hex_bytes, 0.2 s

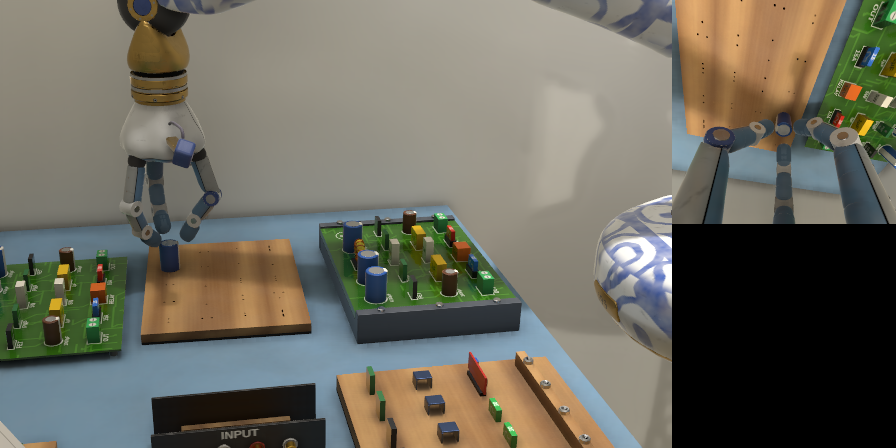R -187 393 945, -1 100 0, -99 -1 10, 27, tips 0 -21 146, 18 10 146, -19 11 146. Base. Camera 455, 0 38 93, 100 -1 0

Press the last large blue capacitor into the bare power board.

800800861800800800CF2800800800800800800800800800800800800
